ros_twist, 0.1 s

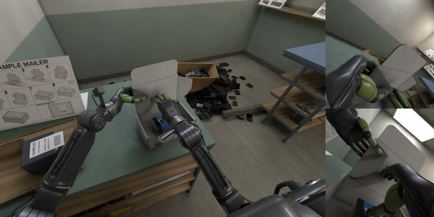R 533 -164 964, 72 9 -69, 69 8 72, 90, tips 15 -6 123, 21 99 125, 4 100 126, -12 100 121, -28 98 106. L 570 -104 1046, 5 -97 -22, -100 -5 0, 30, tips 14 -23 124, 21 -69 125, 4 -69 125, -13 -67 122, -27 -68 109. Base. Head -20 45. Camera 98 -28 1431, 66 -24 -71, -34 -94 0

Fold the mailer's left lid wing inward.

right_twist: {linear: {x: 0.000, y: 0.000, z: 0.000}, angular: {x: 0.00, y: 0.00, z: 0.00}}
right_gripper: {position: 0.096}
right_thumb: {thumb_x: 0.000, thumb_y: 0.000, thumb_z: 0.000}
right_index: {index_x: 0.000, index_y: 0.000, index_z: 0.000}
right_middle: {middle_x: 0.000, middle_y: 0.000, middle_z: 0.000}
right_ring: {ring_x: 0.000, ring_y: 0.000, ring_z: 0.000}
right_little: {little_x: 0.000, little_y: 0.000, little_z: 0.000}
left_twist: {linear: {x: 0.009, y: 0.000, z: 0.000}, angular: {x: -0.04, y: 0.02, z: 0.10}}
left_gripper: {position: 0.019}
left_thumb: {thumb_x: 0.001, thumb_y: -0.015, thumb_z: -0.006}
left_index: {index_x: 0.000, index_y: 0.012, index_z: 0.000}
left_middle: {middle_x: 0.000, middle_y: 0.012, middle_z: -0.005}
left_ring: {ring_x: 0.000, ring_y: 0.000, ring_z: 0.000}
left_little: {little_x: 0.000, little_y: 0.010, little_z: 0.000}
cmd_vel: {linear: {x: 0.000, y: 0.000}, angular: {z: 0.00}}
head: {pan: 0.00, tilt: 0.00}
